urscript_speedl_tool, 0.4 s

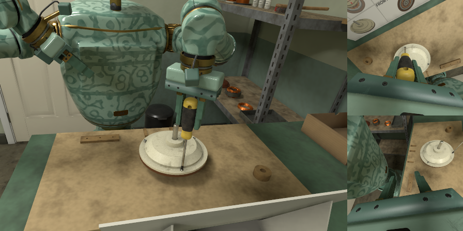R -220 217 611, 58 71 39, 56 0 -83, 50. L 58 263 457, 0 100 0, -92 0 40, 33. Base. Camera 471, 4 48 87, 100 -9 0

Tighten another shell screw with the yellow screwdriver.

speedl(in_tool([0.000, 0.000, 0.000, 0.00, 0.00, 0.00]), a=5) # right
rq_move(138) # right
speedl(in_tool([-0.005, 0.005, -0.051, 0.01, 0.00, -0.93]), a=5) # left
rq_move(201) # left
set_base([0.000, 0.000, 0.000])
